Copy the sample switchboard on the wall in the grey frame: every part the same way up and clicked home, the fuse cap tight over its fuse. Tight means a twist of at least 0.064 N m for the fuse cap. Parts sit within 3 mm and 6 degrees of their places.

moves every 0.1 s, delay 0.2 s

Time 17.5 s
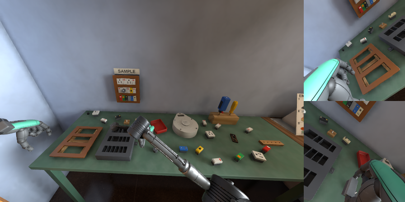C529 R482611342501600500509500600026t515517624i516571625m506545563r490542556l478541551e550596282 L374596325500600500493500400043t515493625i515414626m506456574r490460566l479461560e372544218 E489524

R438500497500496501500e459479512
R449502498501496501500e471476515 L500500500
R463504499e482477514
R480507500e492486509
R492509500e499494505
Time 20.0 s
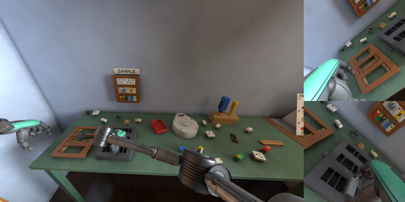C529 R452622341501600499498501600026t515517624i514571625m506545563r490543556l478541551e535582293 L374596325500600500493500400043t515493625i515414626m506456574r490460566l479461560e373544218 E489524

R501503500t500517497i503483496
R501506500t500506499i501494499
R500506499t500499500i500501500
R500503499t500499500i500501500
R500497500t500498500i500501500
R500490502501500500500t500497500i500501500
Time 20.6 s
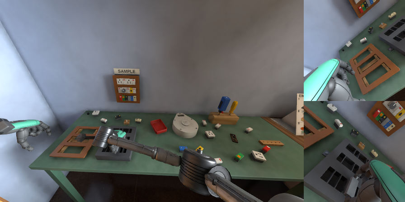C529 R452623341501600499498501600028t515516624i514573625m506545563r490543556l478541551e535582293 L374596325500600500493500400043t515493625i515414626m506456574r490460566l479461560e372544218 E489524

R500484507504500500500t500495500i500506500m500500502r500499501l500499501
R500483512506500500500t500494500i500509500m500499506r500500503l501498503
R500488516508500500500r500499504l500498505
R500496517509500500500t500499500i500503500m500500506r500497505
R500501513507500500500t500502500i501500500m500500506r500497504l500500502
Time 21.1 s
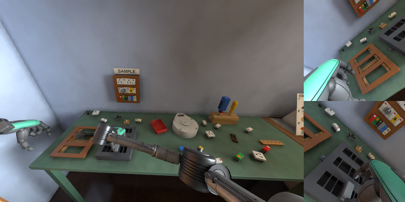C529 R452617345501600505498495600038t515510624i514581625m506544567r490543558l479540553e535580294 L374596325500600500493500400043t515493625i515414626m506456574r490460566l479461560e373544218 E489524

R500504506t500503500r500498504l501500502
R499506501r500500502
R500509500m500500501r500500502l500500502
R501511500l500500502
R501512500r500500502
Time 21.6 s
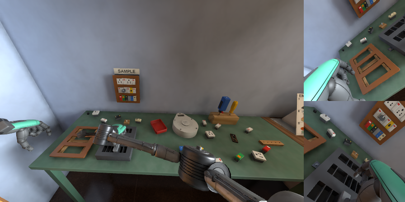C529 R451618349501599513498487599037t515511624i515582625m506544574r490539564l479539557e534580294 L374596325500600500493500400043t515493625i515414626m506456574r490460566l479461560e372544218 E489524

R501512501r500501501
R501512501t501501501l500500501
hold
Rt502502501
hold
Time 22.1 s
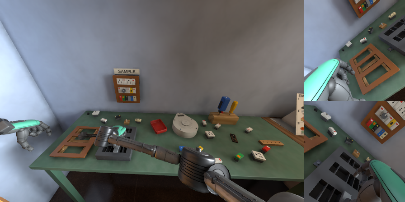C529 R451621350500599512498488599036t514511624i515582625m506544574r490540566l478539560e534581294 L374596325500600500493500400043t515493625i515414626m506456574r490460566l479461560e372544219 E489524

Rt502502500
Rt502498500i500504500
R502504501t502496500i500505500
R502499501t503495501
R505489500e505496505
R510480499501502500500t501495500
R525481498500506500500t499499500
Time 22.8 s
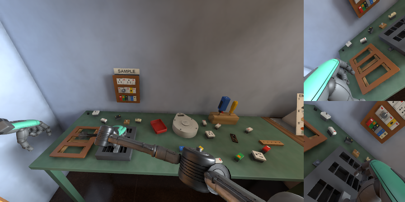C530 R452619349501599512498488599043t516507625i515586625m506544574r490540566l478539560e535580294 L374596325500600500493500400043t515493625i515414626m506456574r490460566l479461560e373544218 E489524

R540490497499510500500t498501499
R554497497499513500500
R561499497498515500500e542508499
R564500497498516500500e544506497
R565500497497516500500e544505494
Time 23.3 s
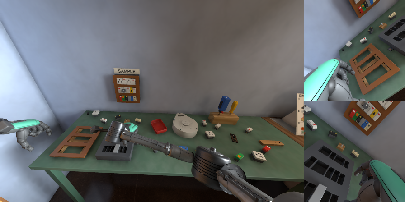C529 R474614348502599511516489598043t515507624i515587625m506544574r490540566l478539560e551583295 L374596325500600500493500400043t515493625i515414626m506456574r490460566l479461560e373544218 E489524

R565500496497516500500e544505490
R565500496497516500500e543503488
R565500497498516500500e543501486
R565500497498516501500e543499485
R566500497498516501500
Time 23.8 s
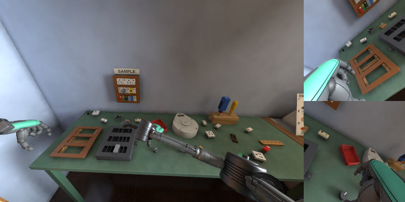C529 R508614347503600507543493590043t515507624i515587625m506544574r490540566l478539560e574585290 L374596325500600500493500400043t515493625i515414626m506456574r490460566l479461560e373544218 E489524

R566500496497515500500
R565500497498515500500
R565500497498516501500
R565500496498516501500e538484478
R563501496498515501500e536480478
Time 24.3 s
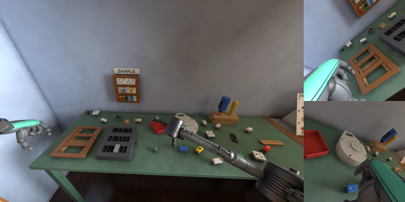C529 R542614345502600503566497575043t515507624i515587625m506544574r490540566l478539560e595582280 L374596325500600500493500400043t515493625i515414626m506456574r490460566l479461560e372544218 E489524

R556507497499514501500
R547512498499512501500
R532513498499507500500
R517510499499504500500
R506506500
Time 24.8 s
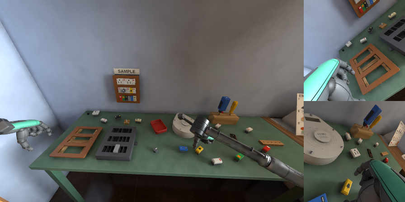C529 R568618344500600500581500558043t515507624i515587625m506544574r490540566l478539560e609574270 L374596325500600500493500400043t515493625i515414626m506456574r490460566l479461560e372544218 E489524

hold
hold
hold
R499509500501498499500t500505500i500495500
R498519501501497499500
R498523501t500505500i500495500
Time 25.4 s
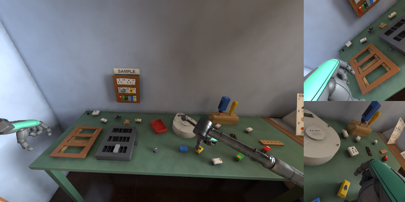C529 R570620344500600500582500557043t515507624i515587625m506544574r490540566l478539560e610574269 L374596325500600500493500400043t515493625i515414626m506456574r490460566l479461560e372544218 E489524

R499522501500499500500t500504500i500495500
R500515500t500504500i500495500
R500508500i500495500
R500503500t500504500i500495500
Ri500495500
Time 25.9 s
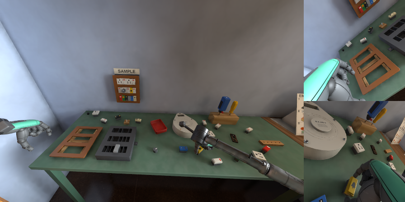C529 R569630345501600500580499560031t515515624i515578626m506544574r490540566l478539560e609577268 L374596325500600500493500400043t515493625i515414626m506456574r490460566l479461560e372544218 E489524

Rt500504500i500495500
Rt500502500
Rt501511499i501489498m500500498r500500498l501500498
Rt502519496i502482495m500500497r500500497
R500497499t502522495i503479494m500500497l501500497
R500491500t502523495i503478494m500500497r500500497
R499479500m500500497r500500497l501500497
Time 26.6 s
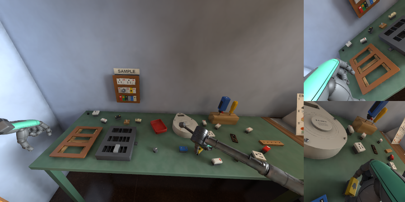C529 R569630345501600500580499560025t515518624i515572625m506544572r490540564l479539558e609577268 L374596325500600500493500400043t515493625i515414626m506456574r490460566l479461560e372544218 E489524

R495468501500499500500m500500497
R483462502500496500500m500500497r499500497l500500498e497494513
R469462504500493500500m500500497l500500498e488499519
R453472506499489500500m500500497r500501497l500500498e477508525
R441483507499486500500
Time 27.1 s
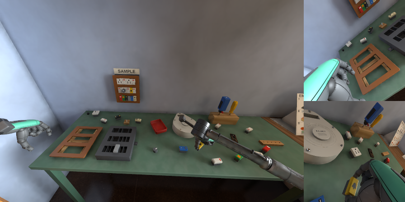C529 R564616345501600501578499563025t515518624i516572625m506544567r490540560l479539554e607575273 L374596325500600500493500400043t515493625i515414626m506456574r490460566l479461560e372543218 E489524

R436493507500485500500m500501498r500501498l500501499
R435497508500485501500
R435500508500485501500
R434500508500484500500m500501499r500501499l500501499e459505523
R434500508501484500500e459501521
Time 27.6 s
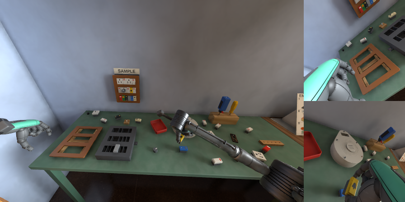C529 R533610348501600500560500580025t515518624i516572625m506545564r490541557l479540552e587582286 L374596325500600500493500400043t515493625i515414626m506456574r490460566l479461560e373544218 E489524

R435500508501485501500e458499518
R435501507500485501500r499502499l500501499e456498515
R435501507500484501500e455496514
R434501508500484501500e455494512
R435500508500485501500
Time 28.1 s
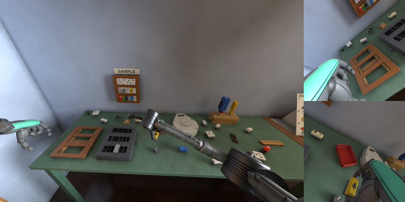C529 R499610352501600500535500594026t515518624i516572625m506546563r490543556l478542551e564582296 L374596325500600500493500400043t515493625i515414626m506456574r490460566l479461560e373544218 E489524

R436500508501485501500
R439501508501485501500
R449507506501488501500
R462512505500491501500
R479514503500495501500
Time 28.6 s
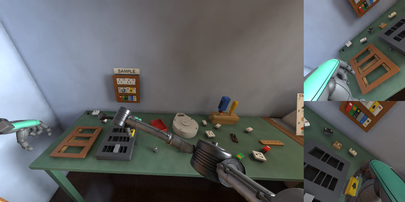C529 R465610356501600500508500600026t515518624i516572625m506546563r490543555l478542550e539576298 L374596325500600500493500400043t515493625i515414626m506456574r490460566l479461560e373544218 E489524

R492511502
R499507501
hold
hold
hold
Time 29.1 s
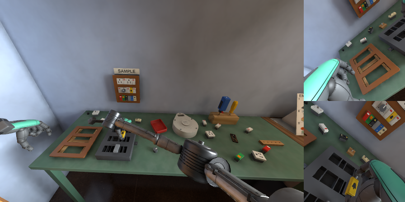C529 R457615357501600500502500600026t515518624i516572625m506546563r490543555l478542550e535576297 L374596325500600500493500400043t515493625i515414626m506456574r490460566l479461560e372544218 E489524

R502501501
R503503503501500500500
R502506503
R500508501
R499508499
R500506499
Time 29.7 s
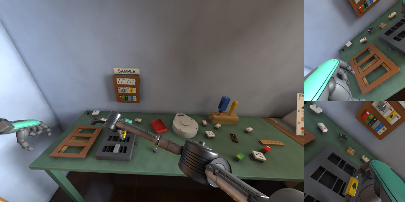C529 R458617358501600501502499600026t515518624i516572625m506546563r490543555l478542550e535577296 L374596325500600500493500400043t515493625i515414626m506456574r490460566l479461560e372544218 E489524

R501505500
R501504501
R500505500e500498501
R500505500
hold
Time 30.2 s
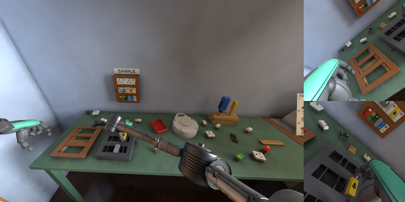C529 R458621358501600501502499600026t515518624i516572625m506546563r490543555l478542550e535577296 L374596325500600500493500400043t515493625i515414626m506456574r490460566l479461560e373544218 E489524

hold
R500500500
hold
Rt502517497i501484497
R500503500t501506499i500495499
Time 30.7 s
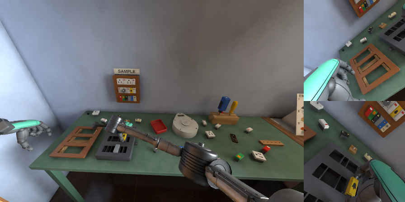C529 R458622358501600501503499600026t515518624i516572625m506546563r490543555l478542550e535577296 L374596325500600500493500400043t515493625i515414626m506456574r490460566l479461560e373544218 E489524

R500505500t500499500i500501500
R500505499t500499500
Rt500498500i501501500
R500496501t500498500i501502500
R500488502501500500500t500495500i500506500m500499502r500499501l500499501
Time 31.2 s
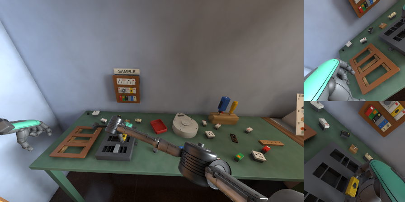C529 R458623358501600501503499600029t515516624i516575625m506546563r490543555l478542550e535578296 L374596325500600500493500400043t515493625i515414626m506456574r490460566l479461560e373544218 E489524

R501481506503500500500t500495500i499507500m500499505r500499502l501497503
R501481512506500500500t500497500i499505500m500500506r500498506l500499504
R501487517508500499500m500500506r500499504l501498504
R500495518509500499500m500500505r500499506l501499505
R499500513507500500500m500499504r500499505
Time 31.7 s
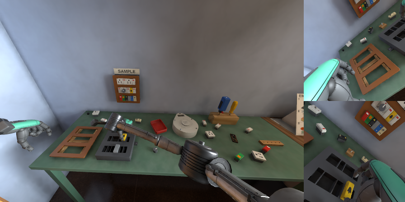C529 R458617362501600507503493600037t515511624i515582625m506545568r490541560l478540554e535575297 L374596325500600500493500400043t515493625i515414626m506456574r490460566l479461560e373544218 E489524

R500504506t500501500m500499503l500501503
R500507501l500500502
R501510500r500500501
R501512500
R501512501
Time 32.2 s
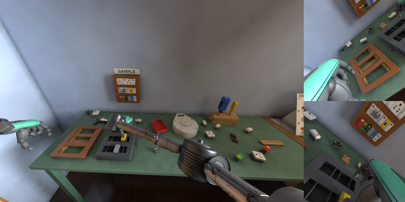C529 R457617367501599514503486599036t516512624i515582625m506544574r490540565l478539559e534576297 L374596325500600500493500400043t515493625i515414626m506456574r490460566l479461560e372544218 E489524

R502513500
R502512501
R502510501
R502508501t500500501
hold
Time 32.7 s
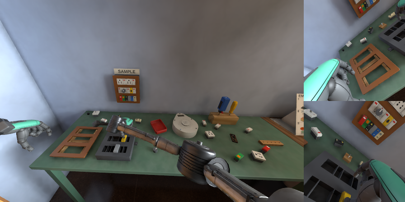C529 R457620367500599514503486599036t515511624i515582625m506544574r490540566l478539559e534576297 L374596325500600500493500400043t515493625i515414626m506456574r490460566l479461560e372544219 E489524

hold
R502505501t500494501i500505500
R502501501t500493500
R505488500t500492500
R510473498501498499500e516494508
R523458495501494500500t500499500e534493512
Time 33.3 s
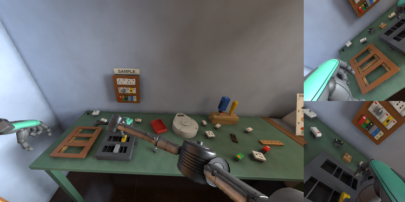C529 R458618366501599514503486599043t515507625i515586625m506544574r490540566l478539559e535576297 L374596325500600500493500400043t515493625i515414626m506456574r490460566l479461560e373544218 E489524

R537452491499491500500t500502500e549494511
R552450488498488500500e561494508
R560450487497486500500
R564451486496484499500
R564454485496484499500
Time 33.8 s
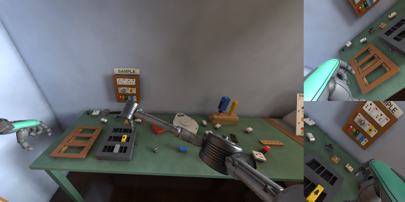C529 R479594362498599514486486598043t515507625i515587625m506544574r490540566l478539559e561573301 L374596325500600500493500400043t515493625i515414626m506456574r490460566l479461560e373544218 E489524

R564465484497484499500
R564477484497484499500
R565488485496484498500e562486470
R565496486496484498500
R564500485496484499500
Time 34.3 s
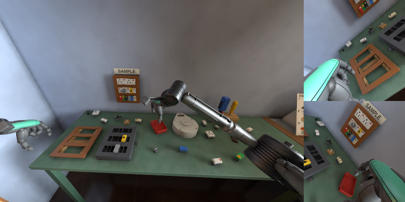C529 R512578355497600509458490590043t515507625i515587625m506544574r490540566l478539559e593567292 L374596325500600500493500400043t515493625i515414626m506456574r490460566l479461560e373544218 E489524

R563500485497484499500
R564500485497484499500
R564500484496483499500
R564500484496483499500
R564500485497484499500
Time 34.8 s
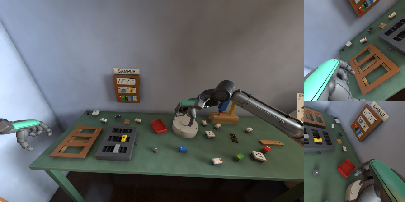C529 R545578347497600504434495575043t515507625i515587625m506544574r490540566l478539559e619553268 L374596325500600500493500400043t515493625i515414626m506456574r490460566l479461560e372544218 E489524

R564499485498484499500
R562498486498485499500e505454469
R556498488498486500500
R547499490498488500500
R532500493498492499500
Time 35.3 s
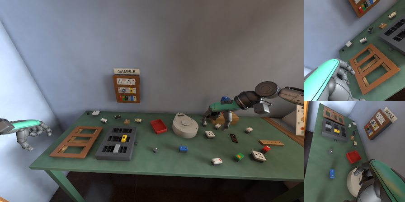C529 R577578340499600502416498555043t515507625i515587625m506544574r490540566l478539559e625528250 L374596325500600500493500400043t515493625i515414626m506456574r490460566l479461560e373544218 E489524

R517500496499496499500
R506500498
hold
hold
hold
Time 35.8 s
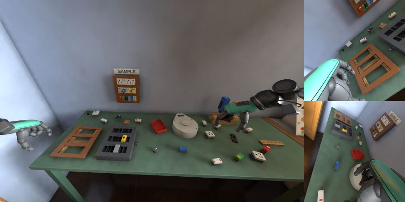C529 R586578338500600501412500548043t515507625i515587625m506544574r490540566l478539559e625526248 L374596325500600500493500400043t515493625i515414626m506456574r490460566l479461560e373544218 E489524

B502498499
B507493495
B514484490
L502500503500500500500 B522476484
B529469479
B534463475
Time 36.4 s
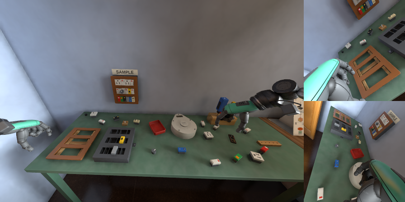C529 R586577339501600501412500548043t515507625i515587625m506544574r490540566l478539559e628526250 L375596326501600500493500400043t515493625i515414626m506456574r490460566l479461560e375544222 E489523

B537459473
B539457472
L501499499 B540456471
B539456471
B537460473
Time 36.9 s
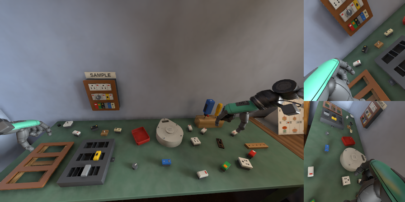C529 R586578338500600500412500548043t515507625i515587625m506544574r490540566l478539559e628526249 L374596325500600500493500400043t515493625i515414626m506456574r490460566l479461560e375544222 E489524

B532465477
B527471481
B520478486
B512487491
hold
